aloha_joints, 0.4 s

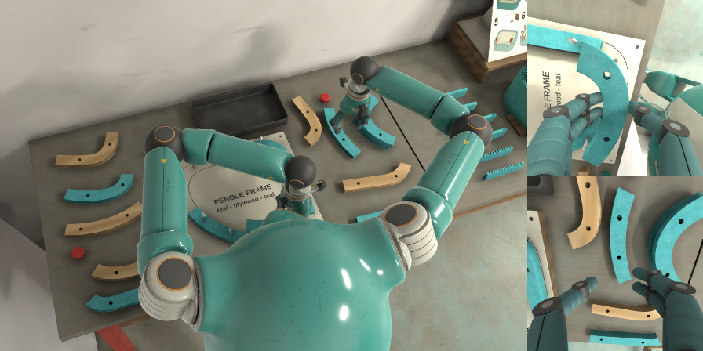R joints 72 71 -59 95 -93 87 -62, 492 -324 109, 0 0 -100, 19 -98 0, 48, tips 0 -33 146, 12 32 147, -12 32 147. L joints 99 18 -77 118 -94 88 -48, 236 -79 120, -1 0 -100, -98 -21 1, 30, tips 0 24 145, 12 -23 147, -12 -24 146. Torso joints 470. Base. Camera -304 185 1325, 49 -16 -86, -25 -97 4
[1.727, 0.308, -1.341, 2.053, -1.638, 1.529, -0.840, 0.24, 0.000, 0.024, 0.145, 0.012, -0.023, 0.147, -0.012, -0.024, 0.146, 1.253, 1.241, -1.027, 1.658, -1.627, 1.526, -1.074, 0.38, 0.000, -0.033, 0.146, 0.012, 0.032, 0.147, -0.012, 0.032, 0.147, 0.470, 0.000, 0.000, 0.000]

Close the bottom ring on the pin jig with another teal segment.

[1.734, 0.241, -1.349, 2.010, -1.654, 1.520, -0.807, 0.12, 0.000, 0.011, 0.141, 0.012, -0.013, 0.144, -0.012, -0.013, 0.144, 1.239, 1.233, -1.026, 1.356, -1.626, 1.499, -1.255, 0.38, 0.000, -0.034, 0.145, 0.012, 0.033, 0.147, -0.012, 0.032, 0.147, 0.470, 0.000, 0.000, 0.000]
